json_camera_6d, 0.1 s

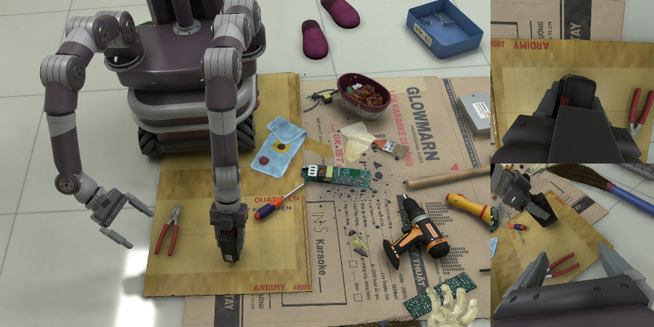R -291 178 1410, 74 61 28, -46 77 -44, 94. L -40 219 1440, 4 85 52, -98 -7 18, 50. Camera 1335, -9 -63 -77
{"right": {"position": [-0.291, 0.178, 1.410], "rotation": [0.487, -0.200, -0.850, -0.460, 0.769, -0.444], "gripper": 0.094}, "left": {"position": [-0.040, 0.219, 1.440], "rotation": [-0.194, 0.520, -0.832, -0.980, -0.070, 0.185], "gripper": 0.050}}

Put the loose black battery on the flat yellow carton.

{"right": {"position": [-0.291, 0.178, 1.410], "rotation": [0.487, -0.200, -0.850, -0.460, 0.769, -0.444], "gripper": 0.094}, "left": {"position": [-0.057, 0.228, 1.454], "rotation": [-0.196, 0.512, -0.836, -0.980, -0.071, 0.186], "gripper": 0.040}}
